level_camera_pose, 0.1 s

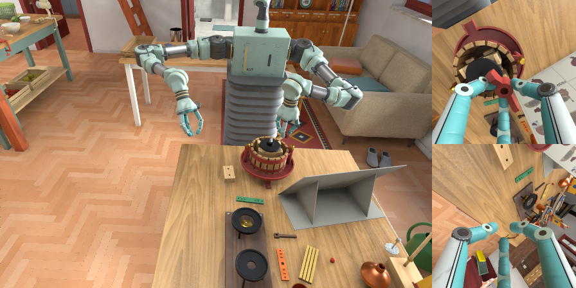R -81 681 963, 30 77 -57, 36 -64 -68, 24, tips 0 -20 146, 17 10 146, -17 10 147. L 333 703 1008, 2 100 1, 100 -2 9, 21, tips 0 20 145, 16 -10 145, -14 -9 145. Base. Camera 940, 2 61 79, 100 -3 0
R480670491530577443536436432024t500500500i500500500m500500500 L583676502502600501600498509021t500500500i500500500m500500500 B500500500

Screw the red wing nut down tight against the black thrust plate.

L572677504502600501600498493006t500473484i471520477m530518476
